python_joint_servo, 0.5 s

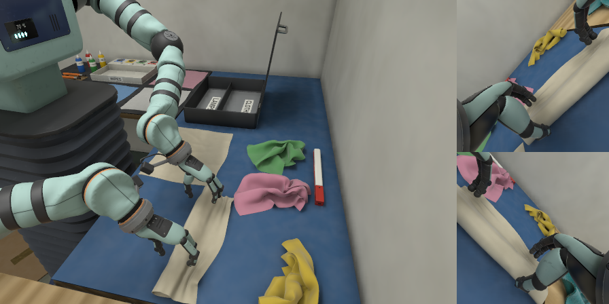R joints 18 38 -34 96 34 -67 61, 477 -243 41, 3 0 -100, 100 2 3, 50, tips 13 8 104, 18 70 106, 4 71 105. L joints 63 6 -88 67 46 -79 118, 474 -72 41, 2 0 -100, -100 -2 -2, 50, tips 13 -8 105, 18 -71 106, 3 -70 105. Torso joints 355. Base. Camera 662 -528 527, -21 79 -58, 97 25 0
right.servo_j([0.319, 0.670, -0.595, 1.680, 0.602, -1.174, 1.063])
right.gripper.move(0.050)
right.move_thumb(0.013, 0.008, 0.104)
right.move_index(0.018, 0.070, 0.106)
right.move_middle(0.004, 0.071, 0.105)
left.servo_j([1.105, 0.106, -1.529, 1.169, 0.805, -1.387, 2.053])
left.gripper.move(0.050)
left.move_thumb(0.013, -0.008, 0.105)
left.move_index(0.018, -0.071, 0.106)
left.move_middle(0.003, -0.070, 0.105)
torso.move(0.355)
base.move(0.000, 0.000, 0.000)

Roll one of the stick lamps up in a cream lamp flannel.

right.servo_j([0.314, 0.653, -0.607, 1.640, 0.569, -1.130, 1.051])
right.gripper.move(0.049)
right.move_thumb(0.013, 0.009, 0.104)
right.move_middle(0.004, 0.070, 0.105)
left.servo_j([1.086, 0.082, -1.542, 1.115, 0.775, -1.344, 2.041])
left.gripper.move(0.049)
left.move_thumb(0.013, -0.009, 0.105)
left.move_index(0.018, -0.070, 0.106)
left.move_middle(0.003, -0.071, 0.105)
